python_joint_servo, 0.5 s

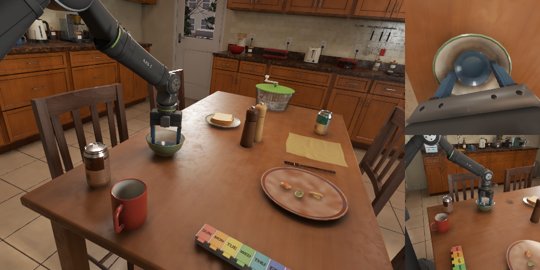R joints 54 58 64 0 58 -34, 409 -538 44, 0 0 -100, -34 -94 0, 82. Camera -379 -348 451, 84 -36 -41, -35 -93 9
arm.servo_j([0.944, 1.017, 1.117, -0.001, 1.009, -0.597])
arm.gripper.move(0.082)

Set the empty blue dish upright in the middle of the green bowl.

arm.servo_j([0.944, 1.022, 1.117, -0.001, 1.003, -0.597])
arm.gripper.move(0.092)
